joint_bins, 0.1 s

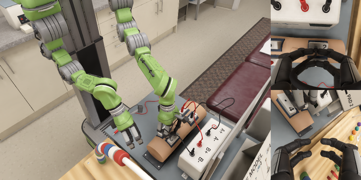R joints 2 -35 85 62 28 -91 55, 578 -212 900, 57 0 -82, 71 -50 50, 22, tips 18 -19 131, 18 19 130, -18 19 130, -18 -19 131. L joints -27 31 51 13 29 -104 150, 631 -58 857, 17 -1 -99, 1 -100 1, 6, tips 18 10 130, 18 -12 131, -18 -5 131, -18 6 132. Torso joints 661. Base. Camera 870 -447 1566, -54 47 -70, 71 70 -7

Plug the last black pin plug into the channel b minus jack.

128 128 128 128 128 128 128 44 128 128 128 128 128 128 128 128 128 128 128 128 128 128 128 128 128 128 128 0 128 128 128 128 128 128 128 128 128 128 128 128 128 128 128 128
